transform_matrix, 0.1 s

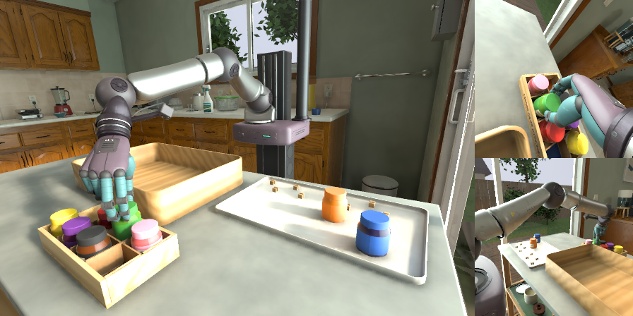R 800 125 92, 0 0 -100, 72 70 0, 37, tips 15 22 124, 24 74 126, 6 75 125, -10 43 56, -22 42 51. Base. Camera 1013 546 298, -78 -56 -27, -57 82 -5
matrix: -0.696 0.718 0.005 0.800 0.718 0.696 -0.003 0.125 -0.006 0.001 -1.000 0.092; gripper: 0.037; thumb: 0.015 0.022 0.124; index: 0.024 0.074 0.126; middle: 0.006 0.075 0.125; ring: -0.010 0.043 0.056; little: -0.022 0.042 0.051
base: 0.000 0.000 0.000

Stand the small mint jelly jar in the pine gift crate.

matrix: -0.695 0.719 0.010 0.800 0.719 0.695 -0.004 0.126 -0.010 0.004 -1.000 0.072; gripper: 0.022; thumb: 0.017 0.044 0.118; index: 0.022 0.062 0.123; middle: 0.006 0.065 0.122; little: -0.021 0.041 0.052
